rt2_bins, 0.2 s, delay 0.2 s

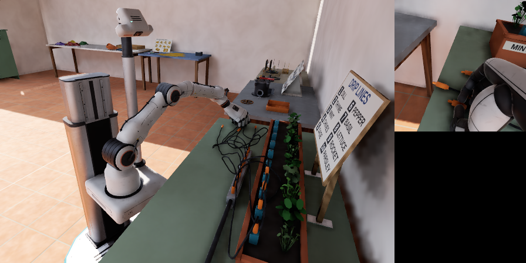R 145 847 797, -8 41 -91, 98 20 0, 0, tips 25 52 154, 26 79 156, 9 62 104, -14 57 92, -30 56 83. Base. Camera 882 -432 1420, -60 68 -43, 74 67 3

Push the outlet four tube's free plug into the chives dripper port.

0 127 128 135 128 128 128 255 127 125 129 127 131 130 128 128 126 128 128 126 128 128 127 128 128 128
